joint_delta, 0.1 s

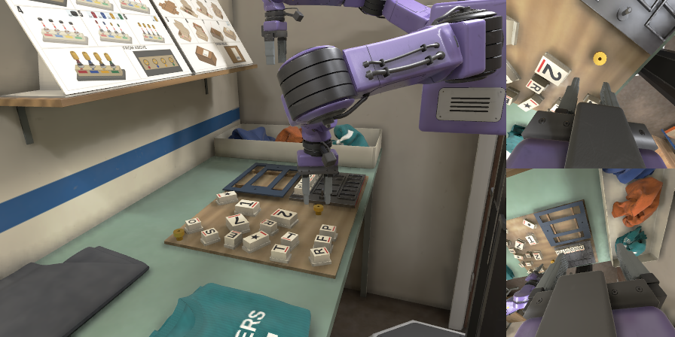R joints 126 28 59 66 -19 -114 67, 597 -215 399, 0 0 -100, 0 -100 0, 94. L joints 82 54 70 129 -86 -86 37, 346 157 77, 1 -1 -100, -92 -39 0, 42. Torso joints 794. Base. Camera 118 952 452, 43 -84 -33, -90 -44 -5

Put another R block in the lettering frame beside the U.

R500501500502499501500500 L496700475574463512428500 B500500500
